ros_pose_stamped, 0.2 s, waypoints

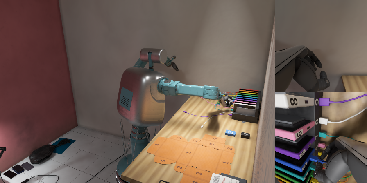R 650 -400 84, 99 -15 0, 0 0 -100, 4, tips 18 33 107, 18 61 108, 6 44 73. L 536 126 249, 47 -39 -79, -64 -76 0, 6, tips 18 -32 107, 18 -62 108, 6 -43 74. Base. Camera -858 -1448 804, 48 81 -34, 85 -52 -5
right_pose: {position: {x: 0.6501, y: -0.4000, z: 0.0843}, orientation: {x: -0.461, y: 0.537, z: -0.536, w: 0.459}}
right_gripper: {position: 0.0044}
right_thumb: {thumb_x: 0.0177, thumb_y: 0.0331, thumb_z: 0.1066}
right_index: {index_x: 0.0179, index_y: 0.0613, index_z: 0.1079}
right_middle: {middle_x: 0.0059, middle_y: 0.0436, middle_z: 0.0726}
left_pose: {position: {x: 0.5357, y: 0.1258, z: 0.2486}, orientation: {x: 0.888, y: -0.325, z: 0.307, w: 0.110}}
left_gripper: {position: 0.0058}
left_thumb: {thumb_x: 0.0180, thumb_y: -0.0320, thumb_z: 0.1065}
left_index: {index_x: 0.0181, index_y: -0.0621, index_z: 0.1083}
left_middle: {middle_x: 0.0063, middle_y: -0.0435, middle_z: 0.0740}
base: {forward: 0.0000, left: 0.0000, turn_left: 0.000}

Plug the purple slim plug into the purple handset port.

right_pose: {position: {x: 0.6461, y: -0.3997, z: 0.0843}, orientation: {x: -0.461, y: 0.537, z: -0.536, w: 0.459}}
right_gripper: {position: 0.0072}
right_thumb: {thumb_x: 0.0177, thumb_y: 0.0291, thumb_z: 0.1067}
right_index: {index_x: 0.0179, index_y: 0.0653, index_z: 0.1079}
right_middle: {middle_x: 0.0059, middle_y: 0.0436, middle_z: 0.0743}
left_pose: {position: {x: 0.5350, y: 0.1259, z: 0.2490}, orientation: {x: 0.888, y: -0.325, z: 0.307, w: 0.110}}
left_gripper: {position: 0.0063}
left_thumb: {thumb_x: 0.0179, thumb_y: -0.0323, thumb_z: 0.1064}
left_index: {index_x: 0.0181, index_y: -0.0618, index_z: 0.1081}
left_middle: {middle_x: 0.0062, middle_y: -0.0437, middle_z: 0.0747}
base: {forward: 0.0000, left: -0.0005, turn_left: 0.000}
